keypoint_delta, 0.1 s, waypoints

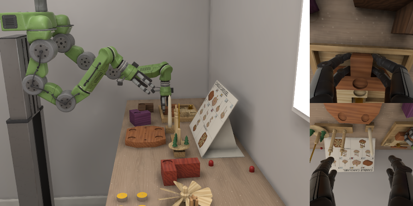R -39 364 1608, 76 64 8, -10 0 99, 126, tips 18 -74 147, 18 74 147, -18 74 147, -18 -74 147. L 55 595 1960, 1 100 0, -9 0 100, 47, tips 18 32 146, 18 -31 146, -18 -32 146, -18 31 146. Base. Camera 638, -1 27 96, 100 2 0

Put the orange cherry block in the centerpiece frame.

R501500500500501500499500500i500500500m500500500r500500500 L500496500499500508500500493t500506500i500494500m500494500r500506500 B500500500
